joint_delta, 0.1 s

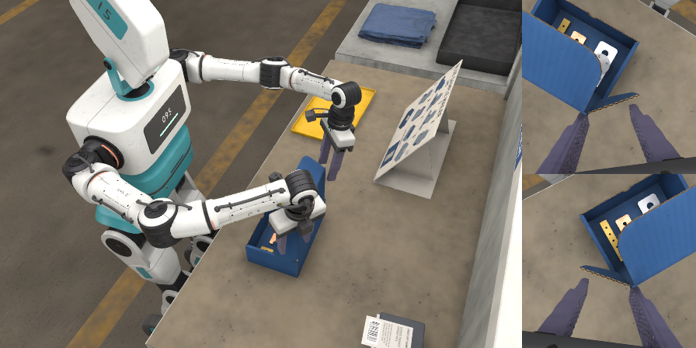R joints 99 23 -92 58 105 -97 77, 565 -162 204, -12 11 -99, 65 76 0, 61. L joints 88 12 -65 49 81 -109 73, 576 119 203, -13 -10 -99, -59 81 0, 61. Torso joints 359. Base. Camera 794 -795 1187, -29 62 -73, 93 36 -7

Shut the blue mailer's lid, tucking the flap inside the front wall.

R502500493533515526529500 L488497509530507508528500 B500500500
